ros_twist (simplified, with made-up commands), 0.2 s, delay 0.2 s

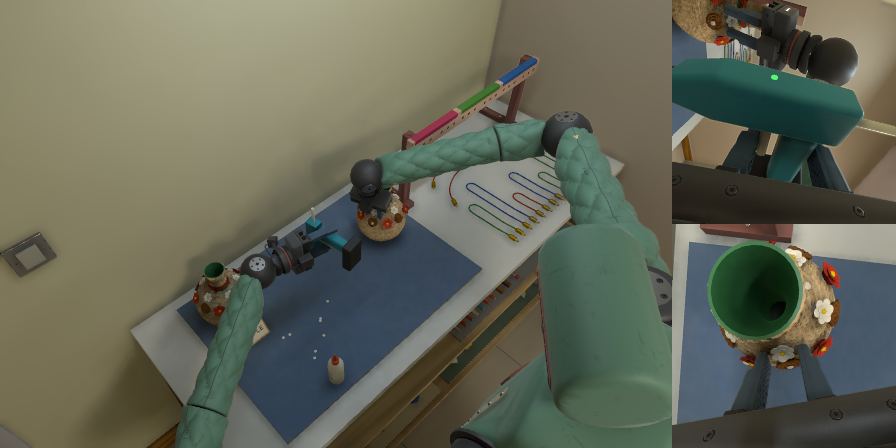R 791 -334 931, 10 -26 -96, -93 -36 0, 31. L 722 -112 1060, -20 -98 0, -1 0 100, 46. Base. Camera 53 427 2083, 51 -42 -75, -67 -74 -4

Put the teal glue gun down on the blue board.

right_twist: {linear: {x: 0.002, y: -0.003, z: 0.002}, angular: {x: 0.00, y: 0.00, z: 0.00}}
right_gripper: {position: 0.031}
left_twist: {linear: {x: -0.042, y: 0.122, z: -0.050}, angular: {x: 0.11, y: -0.61, z: 0.00}}
left_gripper: {position: 0.045}
cmd_vel: {linear: {x: 0.000, y: 0.000}, angular: {z: 0.00}}
